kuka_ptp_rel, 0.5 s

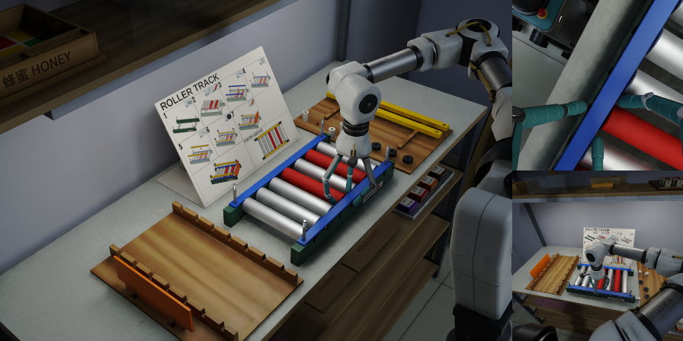R joints 107 53 -103 119 -86 83 -114, 420 -156 880, -1 1 -100, 100 -1 -1, 48, tips 0 -22 200, 30 18 199, -30 17 199. Torso joints 280. Base. Camera -110 835 1815, 51 -61 -61, -77 -64 -1

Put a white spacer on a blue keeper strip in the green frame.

PTP_REL {A1 1.78, A2 2.67, A3 1.70, A4 0.48, A5 1.95, A6 1.43, A7 -2.10}
GRIP(41.6)
SET_thumb({thumb_x 0.0, thumb_y -0.9, thumb_z -0.5})
SET_index({index_x -4.7, index_y -3.4, index_z 0.5})
SET_middle({middle_x 4.9, middle_y -2.4, middle_z 0.0})
